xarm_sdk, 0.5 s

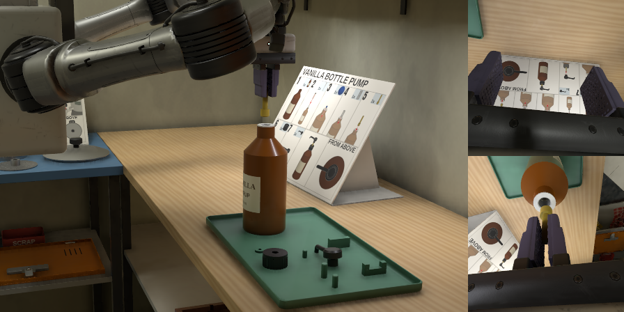R 443 -266 277, 0 0 -100, -100 2 0, 9. L 449 -1 306, 0 0 -100, 0 100 0, 94. Base. Camera -35 -1460 443, 32 92 -22, 94 -33 1
right.set_servo_cartesian([442.9, -265.8, 277.4, 179.7, 0.0, -91.1])
right.set_gripper_position(81)
left.set_servo_cartesian([448.7, -0.8, 305.8, 180.0, 0.0, -180.0])
left.set_gripper_position(850)
base.move(0.0, 0.0, 0.0)

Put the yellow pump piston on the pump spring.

right.set_servo_cartesian([443.2, -266.3, 274.7, 180.1, -0.1, -91.2])
right.set_gripper_position(55)
left.set_servo_cartesian([448.8, -0.8, 305.9, 180.0, 0.0, -180.0])
